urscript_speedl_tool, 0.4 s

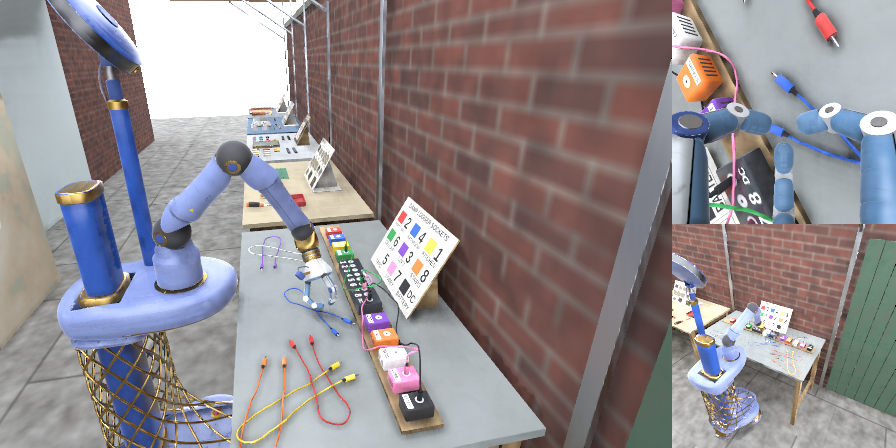R -35 707 1054, 32 82 -47, -45 57 69, 26, tips 0 -21 133, 18 10 133, -18 10 132. Base. Camera 1618, -1 38 92, 100 2 0

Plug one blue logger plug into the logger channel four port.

speedl(in_tool([0.017, 0.002, 0.063, 0.01, 0.02, -0.01]), a=5)
rq_move(209)
set_thumb([0.000, 0.000, 0.000])
set_index([0.000, 0.000, 0.000])
set_middle([0.000, 0.000, 0.000])
set_base([0.000, 0.000, 0.000])
